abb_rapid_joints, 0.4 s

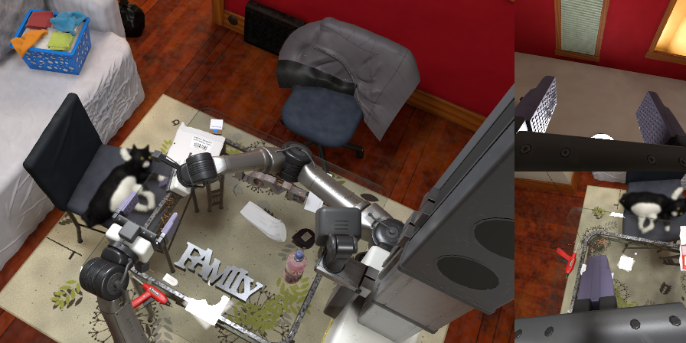R joints 81 23 -59 85 -124 83 33, 684 -92 1222, 60 22 -77, 34 -94 0, 0. L joints 88 23 -29 77 -59 70 -27, 555 98 1530, 0 -100 0, 100 0 0, 94. Torso joints 394. Base. Camera 191 420 2482, 19 -47 -86, -88 -46 6
T_ROB_R: MoveAbsJ [81.5,23.5,-59.0,85.1,-124.1,83.2,32.7], vmax, fine, tool0;
T_ROB_R: g_MoveTo 0.0;
T_ROB_L: MoveAbsJ [87.6,23.3,-28.9,77.3,-58.9,69.7,-26.9], vmax, fine, tool0;
T_ROB_L: g_MoveTo 94.0;
Set_torso [393.8];
Set_base [0.0,0.0,0.0];

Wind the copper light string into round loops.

T_ROB_R: MoveAbsJ [81.2,23.6,-59.1,85.3,-124.2,82.9,32.8], vmax, fine, tool0;
T_ROB_R: g_MoveTo 0.4;
T_ROB_L: MoveAbsJ [87.1,23.4,-28.8,77.8,-59.0,69.5,-27.0], vmax, fine, tool0;
Set_torso [433.6];
Set_base [0.0,0.1,0.0];
